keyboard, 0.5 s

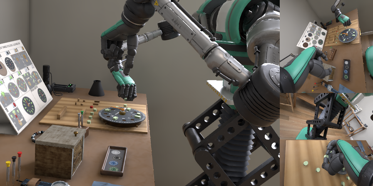R -25 371 1244, -1 100 -1, 76 1 -65, 2, tips 18 34 106, 18 58 108, 6 44 70, -10 40 62, -21 40 56. L -35 144 781, 0 100 0, 59 0 -81, 17, tips 15 -24 124, 15 -69 126, 7 -43 74, -10 -40 66, -21 -39 60. Base. Camera 1206, 2 26 97, 100 -10 0

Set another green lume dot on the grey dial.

R> a52 r31 s96 q1 x2 middle 0 0 -6 ring -1 1 -3 little -1 1 -2
